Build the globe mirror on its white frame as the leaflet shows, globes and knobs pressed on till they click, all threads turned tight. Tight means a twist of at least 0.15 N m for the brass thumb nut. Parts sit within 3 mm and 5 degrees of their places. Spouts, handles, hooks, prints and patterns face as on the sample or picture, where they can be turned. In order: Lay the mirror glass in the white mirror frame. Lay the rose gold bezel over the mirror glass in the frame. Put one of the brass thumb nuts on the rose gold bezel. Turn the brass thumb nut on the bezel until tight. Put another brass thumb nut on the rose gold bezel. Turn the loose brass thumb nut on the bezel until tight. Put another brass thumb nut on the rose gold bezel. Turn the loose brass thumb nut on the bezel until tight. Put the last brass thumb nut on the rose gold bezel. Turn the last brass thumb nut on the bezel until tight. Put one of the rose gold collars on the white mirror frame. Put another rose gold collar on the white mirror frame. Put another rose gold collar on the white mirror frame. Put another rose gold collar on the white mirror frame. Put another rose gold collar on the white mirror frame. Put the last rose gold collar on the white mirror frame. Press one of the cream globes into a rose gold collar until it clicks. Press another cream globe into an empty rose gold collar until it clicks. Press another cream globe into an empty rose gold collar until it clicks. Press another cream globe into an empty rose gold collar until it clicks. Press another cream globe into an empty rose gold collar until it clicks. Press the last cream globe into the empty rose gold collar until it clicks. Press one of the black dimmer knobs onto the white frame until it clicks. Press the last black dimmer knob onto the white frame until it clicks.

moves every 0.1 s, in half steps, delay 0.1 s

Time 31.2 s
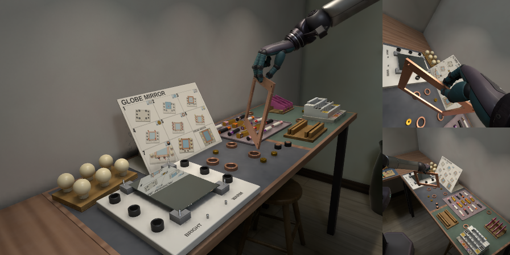C518 R559532474469595498405469493000t516541624i522556625m507555625r490543555l478542551e671449446

hold
R504498499
hold
hold
hold
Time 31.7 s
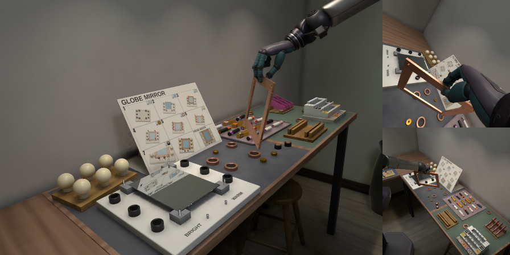C518 R559532474469595498405469493000t516541624i522556625m507555625r490543555l478542551e671449446

B501501500
B504509500
B510521500
B515531500
B516531500
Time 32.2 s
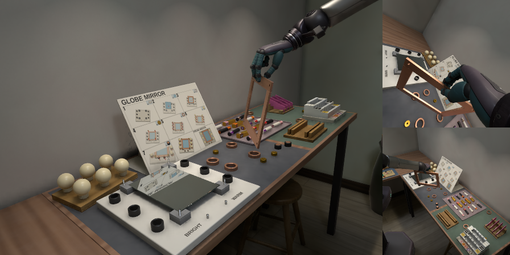C518 R552532476469595498405469493000t516541624i522556625m507555625r490543555l478542551e663449448

B510521500
hold
hold
Rt505540476
hold
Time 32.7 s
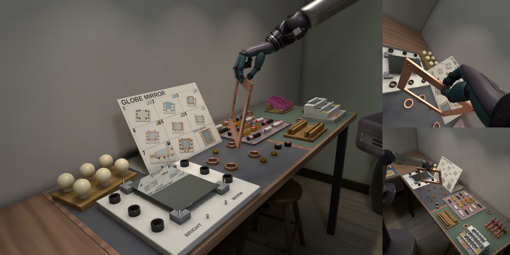C518 R546532476469595498405469493000t516541624i522556625m507555625r490543555l478542551e657449448

hold
hold
hold
hold
R473496470500490500500
